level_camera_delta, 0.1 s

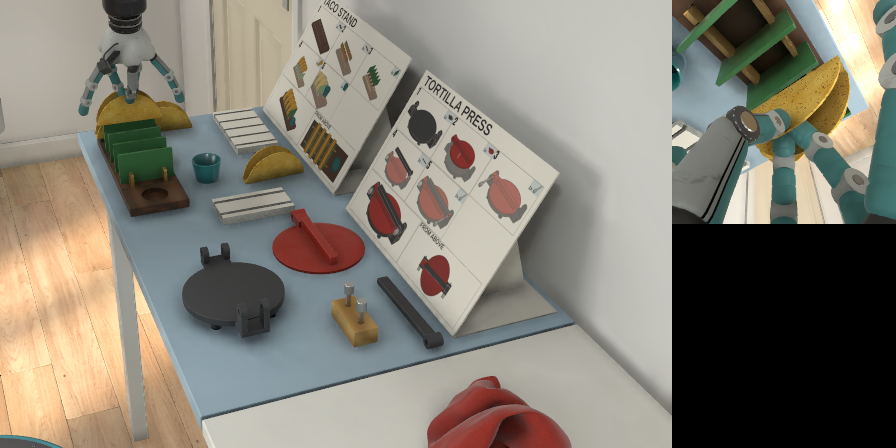R -377 754 1717, -7 98 17, -38 -18 91, 2, tips 0 -6 146, 91 -29 144, 6 9 147, -6 8 148, -91 -30 144. Base. Camera 921, 1 51 86, 100 -3 0

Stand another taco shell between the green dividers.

R497510525501500500498t500505497i500500500m495494496r505494496l500500500 B500500500
